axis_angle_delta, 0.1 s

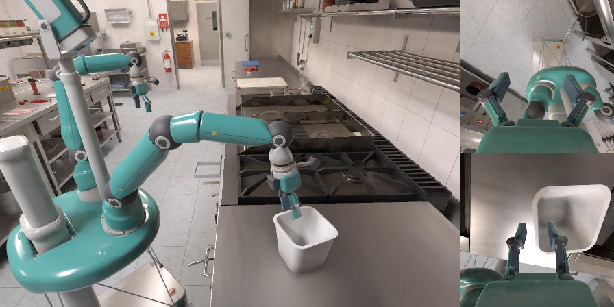R 355 -673 1044, 12 -16 -98, -39 -91 10, 40. L 376 200 1149, 0 0 -100, 0 -100 0, 96. Camera -164 -982 1535, 61 65 -46, 72 -70 -4

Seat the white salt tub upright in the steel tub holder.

right position: 0.1 -0.2 -1.2; rotation: -0.82 -0.57 -0.05 0.1
left position: 0.0 0.0 0.0
